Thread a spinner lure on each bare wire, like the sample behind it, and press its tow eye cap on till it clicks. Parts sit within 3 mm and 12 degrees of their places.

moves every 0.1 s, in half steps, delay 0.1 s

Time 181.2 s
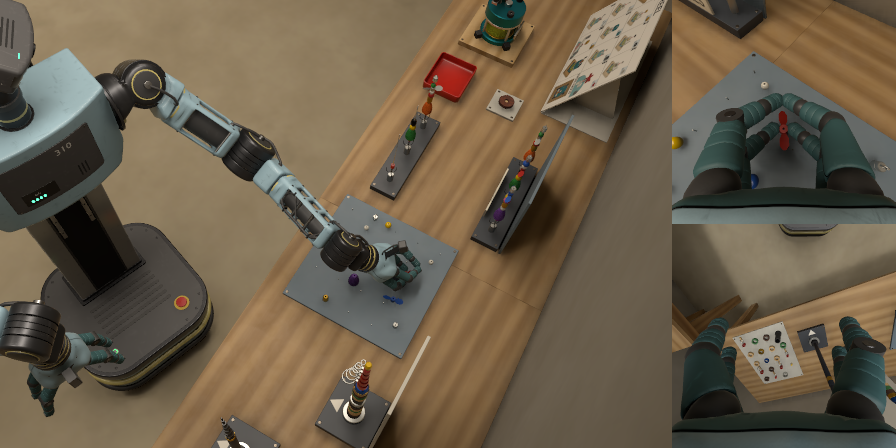C562 R407776325500600500574500567112t519434631i519566631m481566631r481434631e332735337 L559851410576564510514500401000t519505631i519492631m481488631r481512631e465813461

L498390557500522500500e520486591
L497390575500528500500
L496396589500532500500
L497402597500532500500
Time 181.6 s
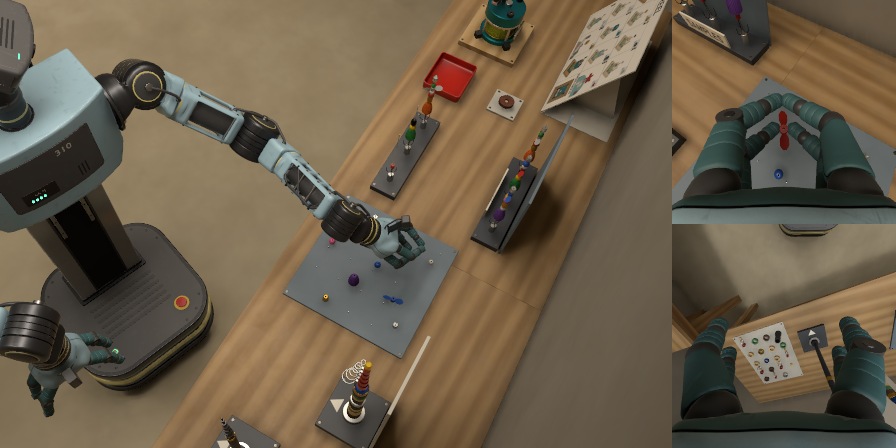C562 R407776325500600500574500567112t519434631i519566631m481566631r481434631e332735337 L559834417576565502503500400000t519504631i519492631m481488631r481512631e467811474

L497408603500532500500
L499416608500532500500
L498422611502532500500
L498426613502532498500
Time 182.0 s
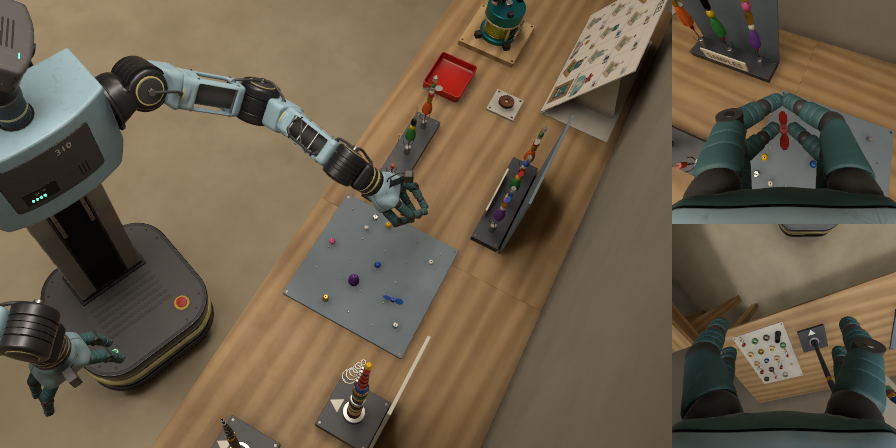C562 R407776325500600500574500567112t519434631i519566631m481566631r481434631e333735337 L559819434575565488485499401000t519504631i519492631m481488631r481512631e467805495

L497428617500532498500
L496434619500532498500
L498440624500532500500t500498499
L499448628500532500500
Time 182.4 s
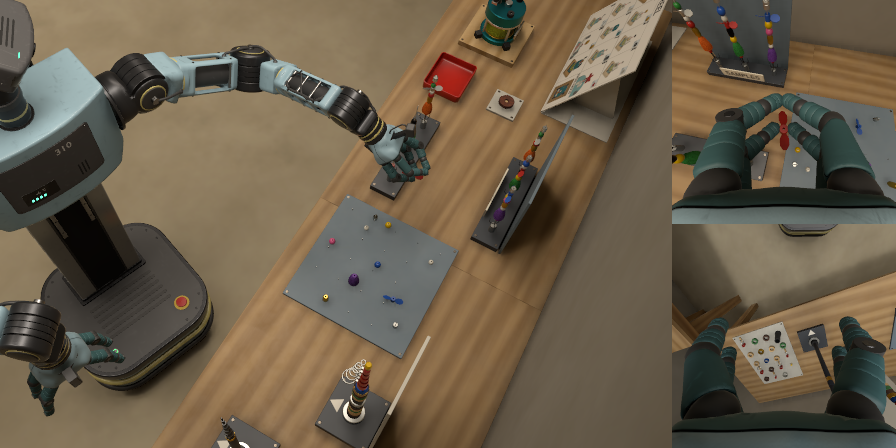C562 R407776325500600500574500567112t519434631i519566631m481566631r481434631e333735337 L558808452572564474467500406000t519504631i519492631m481488631r481512631e462799511

L502456633500532500500i500504499
L502464635500532500500
L504474635500530500500
L504484635500528500500i500504498
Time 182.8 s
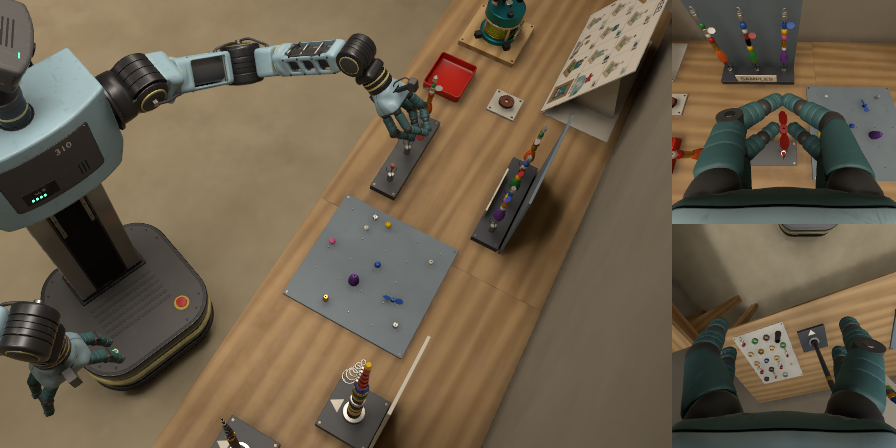C562 R407776325500600500574500567112t519434631i519566631m481566631r481434631e333735337 L559799476565564459447499415000t519505631i519492631m481488631r481512631e458801515

L504498623500522498500
L504512602
L503518574
L504518547502500500500
